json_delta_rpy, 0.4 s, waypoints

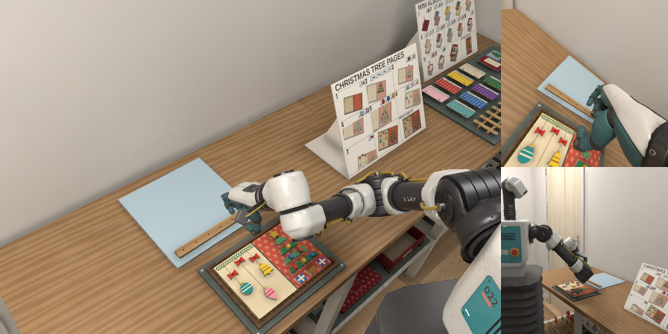R 347 -417 153, 0 0 -100, 50 -87 0, 28, tips 16 17 106, 16 77 108, 6 44 75, -10 40 66, -21 38 59. Base. Camera 530 229 1008, -20 -68 -71, -98 19 9

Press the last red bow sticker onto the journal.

{"arm": {"position": {"x": -9.9, "y": 6.2, "z": -1.2}, "rotation": {"roll": 0.3, "pitch": 0.3, "yaw": 0.0}, "grip": 0.30, "thumb": {"thumb_x": -0.1, "thumb_y": -0.2, "thumb_z": -0.1}, "index": {"index_x": 0.0, "index_y": 0.1, "index_z": 0.0}, "middle": {"middle_x": 0.0, "middle_y": 0.0, "middle_z": 0.1}, "ring": {"ring_x": 0.0, "ring_y": 0.0, "ring_z": 0.1}, "little": {"little_x": 0.2, "little_y": 0.0, "little_z": 0.1}}, "base": {"forward": 0.2, "left": 0.1, "turn_left": 0.0}}
